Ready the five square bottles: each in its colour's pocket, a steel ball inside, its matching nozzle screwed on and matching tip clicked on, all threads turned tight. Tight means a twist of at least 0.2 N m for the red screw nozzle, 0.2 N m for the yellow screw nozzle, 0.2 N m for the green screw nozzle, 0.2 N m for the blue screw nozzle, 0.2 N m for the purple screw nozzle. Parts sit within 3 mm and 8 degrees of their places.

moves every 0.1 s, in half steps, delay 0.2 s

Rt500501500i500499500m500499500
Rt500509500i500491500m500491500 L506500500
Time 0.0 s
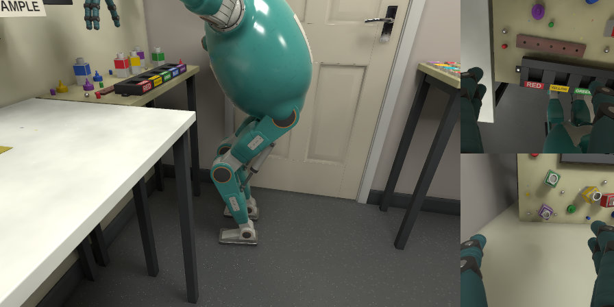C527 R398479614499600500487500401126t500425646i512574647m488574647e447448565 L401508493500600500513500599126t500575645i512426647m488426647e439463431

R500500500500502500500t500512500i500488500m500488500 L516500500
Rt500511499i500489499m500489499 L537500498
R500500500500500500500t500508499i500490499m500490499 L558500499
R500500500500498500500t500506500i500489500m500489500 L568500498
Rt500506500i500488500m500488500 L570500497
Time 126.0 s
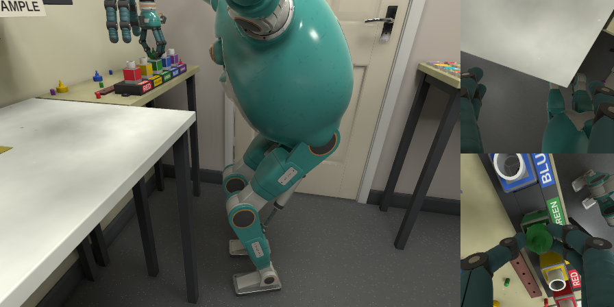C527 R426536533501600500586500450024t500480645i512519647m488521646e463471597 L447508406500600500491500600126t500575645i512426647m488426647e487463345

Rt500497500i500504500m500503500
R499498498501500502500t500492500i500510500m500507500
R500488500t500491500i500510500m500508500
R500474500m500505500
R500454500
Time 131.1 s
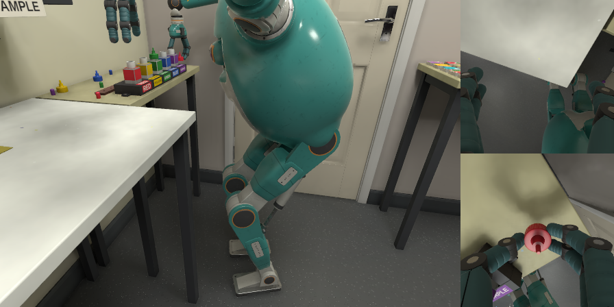C527 R439548609500600500574500567025t500478645i512519647m488520647e513478610 L447508407500600500491500600126t500575645i512426647m488426647e487463345

R491410453499458498500t500514495i500489496m500488496e484500502
R486426427501436498500e468496503
R483448409499420498500e459496503
R482474403499414498500i500489496
R482490403499414498500
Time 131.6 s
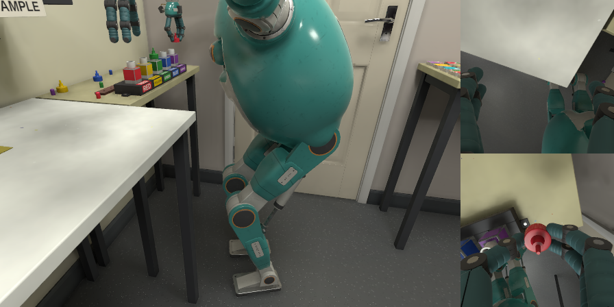C527 R437527598500600500550500587025t500478645i512519646m488520647e510478610 L447508407500600500491500600126t500575645i512426647m488426647e487463345

R482498403498414501500
R482502403498414501500
R483502401498414499500
R483500401499414498500
R482500403500414500500
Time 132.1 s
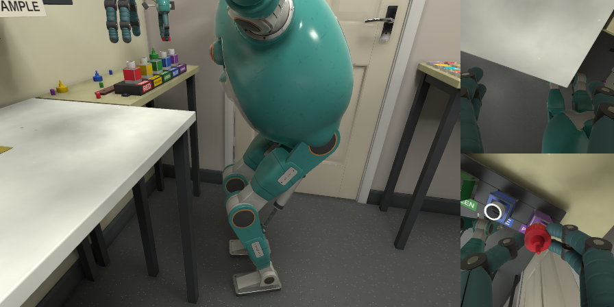C527 R432523569500600501462499592025t500478645i512519646m488520647e495475609 L447508407500600500491500600126t500575645i512426647m488426647e487463345

R482502403498414499500
R482500403498414499500e420478464
R482500403499414498500
R482500403500414500500
R482502403498414499500
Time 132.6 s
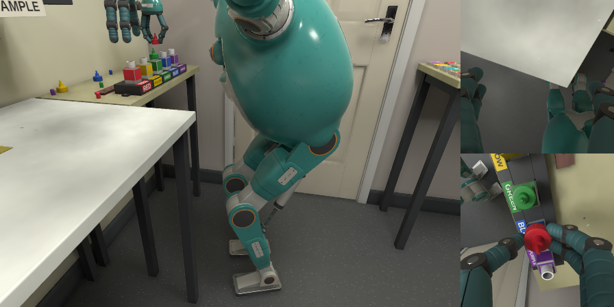C527 R426523542500600501406500534025t500478645i512519646m488520647e473470602 L447508407500600500491500600126t500575645i512426647m488426647e487463345

R482504403498414499500e422486436
R483508401498414501500e425490431
R483512401498414501500e428496426
R482518403499416498500e431504423
R483518407500418500500e439506421
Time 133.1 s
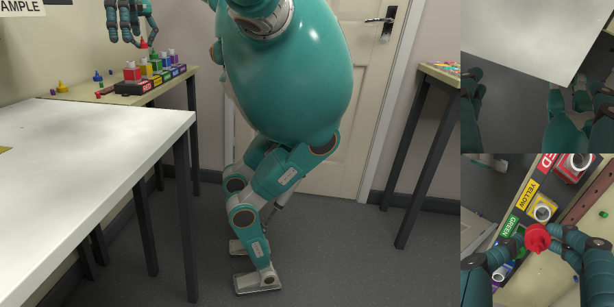C527 R421525514500600500411500454025t500478645i512519646m488520647e450466585 L447508407500600500491500600126t500575645i512426647m488426647e487463345

R485516415498424501500e449512429
R489512439498444501500e467508447
R492508463500466500500
R495502483500484500500
hold
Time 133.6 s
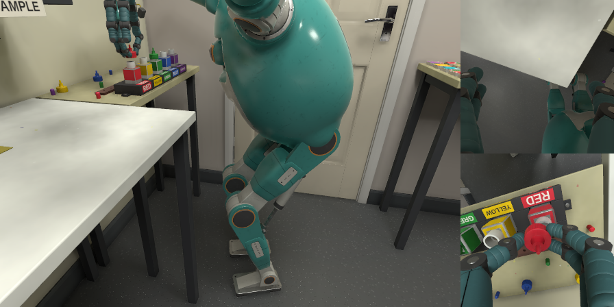C527 R418529494500600501455501410025t500478645i512519646m488520647e435467566 L447508406500600500491500600126t500575645i512426647m488426647e487463345

R501500502498500501500
R501500502
R500502500500498500500
R501506498500490500500
R501512498500482500500
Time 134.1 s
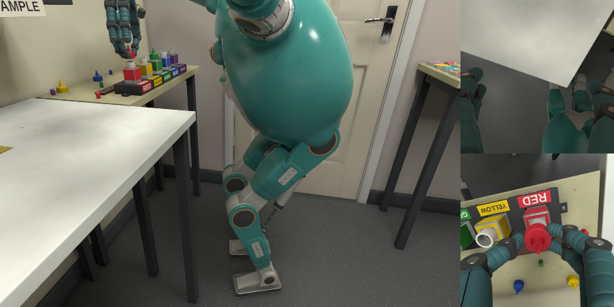C527 R417529491500600500462500407025t500478645i512519646m488520647e434468564 L447508407500600500491500600126t500575645i512426647m488426647e487463345

R502518499500486500500
R500522500
R500518500
R500510500500508500500
R500506500500548500500
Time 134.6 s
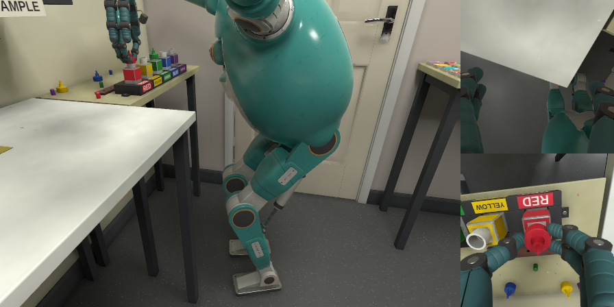C527 R417533491500600500471500404025t500478645i512519646m488520647e433470564 L447508407500600500491500600126t500575645i512426647m488426647e487463345

R500504500500590500500e504486501
R500504500501610502500
R500504500501614502500
R502504499500612500500e504488499
R502504499500612500500
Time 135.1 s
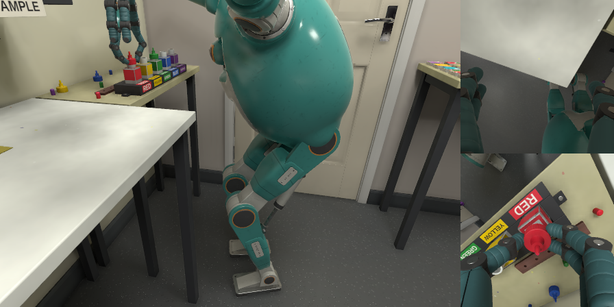C527 R417534491500600500424500435024t500477645i512518646m488519646e433468563 L447508407500600500491500600126t500575645i512426647m488426647e487463345

R500504500500614500500e505482496
R502502499500614500500
R502504499500614500500
R502504499501612502500e505484495
R500504500501612502500
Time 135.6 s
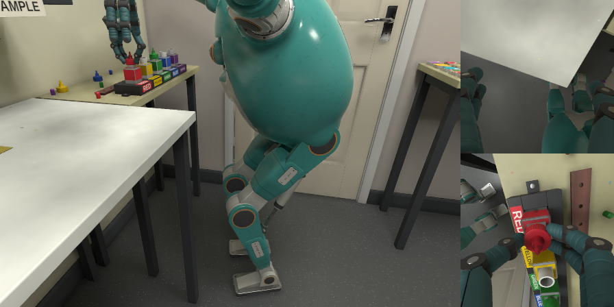C527 R417534491500600500410500544024t500478645i512519646m488519646e435464562 L447508407500600500491500600126t500575645i512426647m488426647e487463345

R501504498500614500500
R501504498498614501500e507482494
R500504500498612501500
R500504500500612500500
R500504500500612500500e506480490
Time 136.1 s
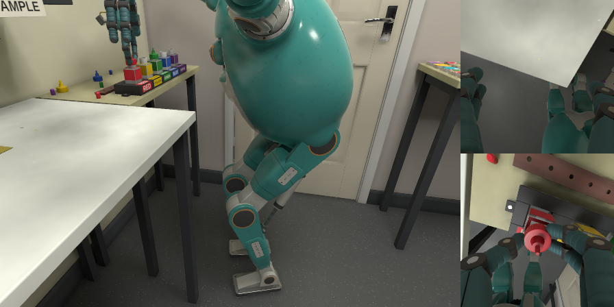C527 R417534491500600500495500600024t500478645i512519646m488519646e436460561 L447508407500600500491500600126t500575645i512426647m488426647e487463345

R499504498501612502500
R499504498501614502500
R500504500498614501500e508482492
R500504500498614501500
R500504500501612502500
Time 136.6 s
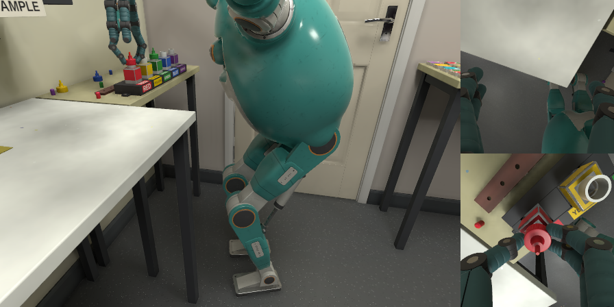C527 R417534491500600500585500553024t500478645i512519646m488519646e438455559 L447508407500600500491500600126t500575645i512426647m488426647e487463345

R500504500501612502500e509478487
R500504500500612500500
R501504502500612500500e503494495
R501504502501614502500
R501504502501614502500
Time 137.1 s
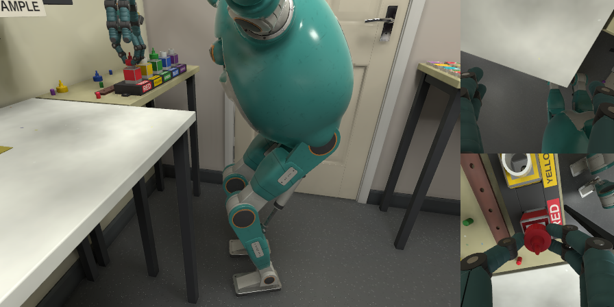C527 R417535491500600500587500451024t500478645i512519646m488519646e440449557 L447508407500600500491500600126t500575645i512426647m488426647e487463345

R500502500501612502500
R500502500501604502500
R498504501500566500500
R499504502500524500500
Rt500515495i500490498
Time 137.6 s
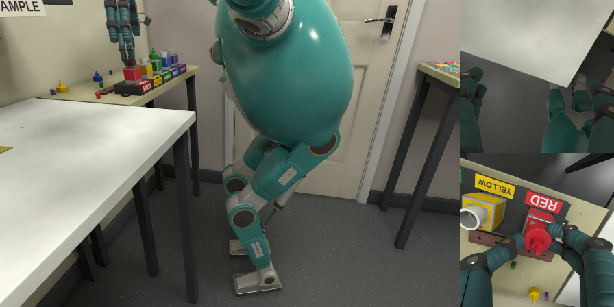C527 R417535491500600500507500400024t500478645i512519646m488519646e442446554 L447508406500600500491500600126t500575645i512426647m488426647e487463345

hold
R500502500t500511496i500493498m500491498
Rt500504499i500497499m500497499
Rt500499500i500501500m500501500
Rt500498500i500502500m500502500
Rt500497500i500503500m500503500
Rt500496500i500504500m500504500
R498500501500492500500t500496500i500506500m500506500
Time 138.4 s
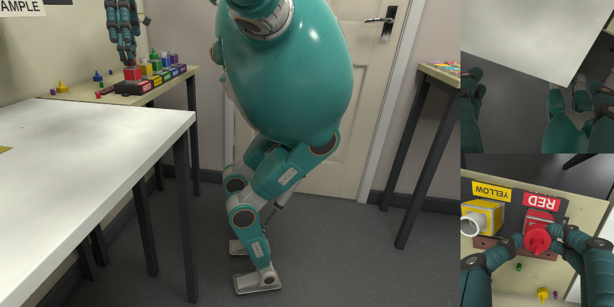C527 R417535491500600500502500400027t500476645i512520646m488520646e442445554 L447508407500600500491500600126t500575645i512426647m488426647e487463345

R498500501500454500500t500498500
R498500501499412498500
R498500501499394498500m500501500e491520511
R500498500500390500500i500501500
R499498498500390500500
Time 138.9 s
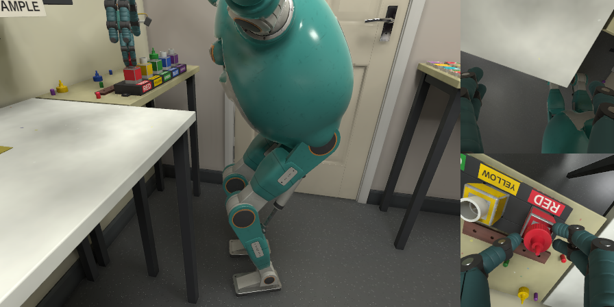C527 R417535491500600500536500407038t500471645i512526646m488527647e441448556 L447508407500600500491500600126t500575645i512426647m488426647e487463345

R499500498499390498500
R498500499499392498500e491518506
R500500500500392500500
R502500499500390500500
R499500498500390500500
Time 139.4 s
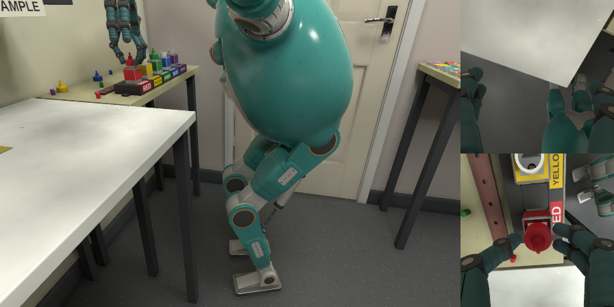C527 R417535491500600500596500473039t500471645i512527646m488527647e438454559 L447508407500600500491500600126t500575645i512426647m488426647e487463345

R499500498500390500500e495512504
R500500500500390500500
R502500499501390498500
R502500499501390498500
R502500499500390500500e495514504
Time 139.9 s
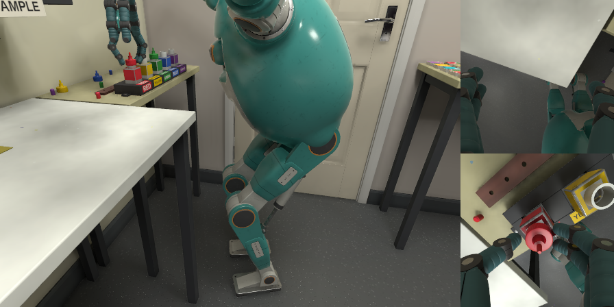C527 R417535491500600500564500577039t500471645i512527646m488527647e437458561 L447508407500600500491500600126t500575645i512426647m488426647e487463345

R502500499500392500500
R502498499499392498500
R500500500499390498500e497512505
R500500500500390500500
R502500501500390500500
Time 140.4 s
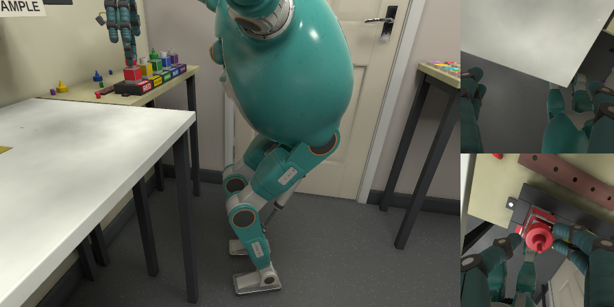C527 R417535491500600500476500597039t500471645i512527646m488527647e435463562 L447508407500600500491500600126t500575645i512426647m488426647e487463345

R501500502499390498500
R500500500501390498500e496510501
R500498500500390500500
R500498500500390500500
R499500502501390498500e496512501
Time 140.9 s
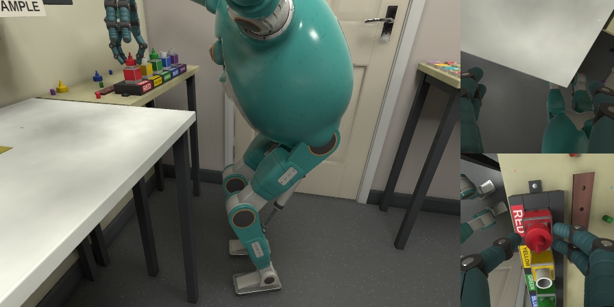C527 R417534491500600500402500518039t500471645i512527646m488527647e434467563 L447508407500600500491500600126t500575645i512426647m488426647e487463345

R499500502501390498500
R500500500500390500500
R500500500500398500500e496514501
R500500500500438500500
R500500500500478500500
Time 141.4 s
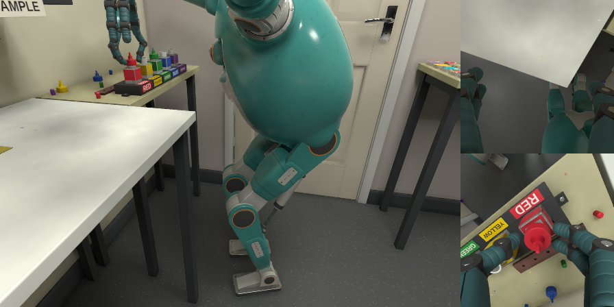C527 R417534491500600500435500424039t500471645i512527646m488527647e433471564 L447508407500600500491500600126t500575645i512426647m488426647e487463345

hold
hold
R500500500500502500500t500504500i500496500m500496500
R501500502t500505500i500495500m500495500
Rm500495500
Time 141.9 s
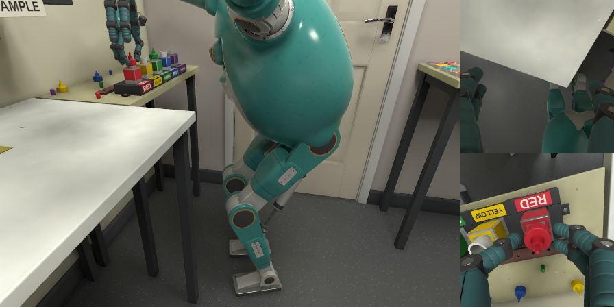C527 R417534491500600500459500409039t500471645i512527646m488527647e432472564 L447508407500600500491500600126t500575645i512426647m488426647e487463345

Rt500505500i500495500m500495500
Rt500505500i500495500m500495500
R500500500500506500500t500499500i500495500m500499500
R500500500500546500500t500506498i500495499m500495499
R502500499500588500500t500520492i500486495m500485495e503486497
